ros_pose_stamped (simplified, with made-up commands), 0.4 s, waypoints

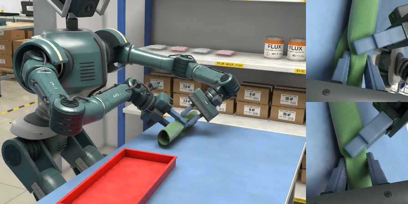R 450 -5 45, 62 49 -61, 71 -2 71, 34. L 453 18 46, -63 -49 -61, -71 2 71, 25. Base. Camera 944 -1285 490, -40 88 -26, 91 42 2
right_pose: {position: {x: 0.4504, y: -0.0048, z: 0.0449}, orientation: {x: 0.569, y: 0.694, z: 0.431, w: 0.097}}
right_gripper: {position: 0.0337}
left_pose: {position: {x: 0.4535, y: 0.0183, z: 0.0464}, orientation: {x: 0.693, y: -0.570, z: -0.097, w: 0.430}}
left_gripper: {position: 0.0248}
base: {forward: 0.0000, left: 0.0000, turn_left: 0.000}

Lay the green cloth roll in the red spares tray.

right_pose: {position: {x: 0.4517, y: -0.0044, z: 0.0467}, orientation: {x: 0.568, y: 0.693, z: 0.432, w: 0.099}}
right_gripper: {position: 0.0243}
left_pose: {position: {x: 0.4524, y: 0.0184, z: 0.0461}, orientation: {x: 0.692, y: -0.571, z: -0.099, w: 0.430}}
left_gripper: {position: 0.0695}
base: {forward: 0.0000, left: 0.0002, turn_left: 0.000}
